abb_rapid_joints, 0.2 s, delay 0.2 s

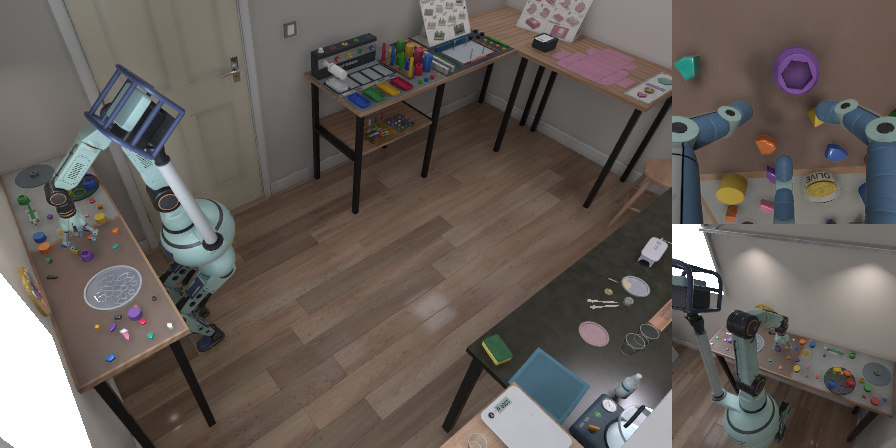R joints 6 -7 129 1 47 28, 305 -33 57, 0 -1 -100, 83 -56 1, 63, tips 0 -39 146, 34 20 146, -34 20 147. Torso joints 152. Base. Camera 248 1534 1411, -42 -56 -71, -80 60 1
MoveAbsJ [5.7,-7.0,129.0,0.7,46.5,28.0], vmax, fine, tool0;
g_MoveTo 63.0;
Set_thumb [0.0,-39.4,146.3];
Set_index [34.5,19.8,146.3];
Set_middle [-34.0,19.8,146.6];
Set_torso [151.6];
Set_base [0.0,0.0,0.0];

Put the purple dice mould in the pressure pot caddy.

MoveAbsJ [-1.4,-5.1,127.0,-0.1,46.7,35.0], vmax, fine, tool0;
g_MoveTo 63.4;
Set_thumb [0.0,-40.2,146.3];
Set_index [34.9,19.6,146.2];
Set_middle [-34.3,20.4,146.4];
Set_base [-0.1,-0.1,0.0];
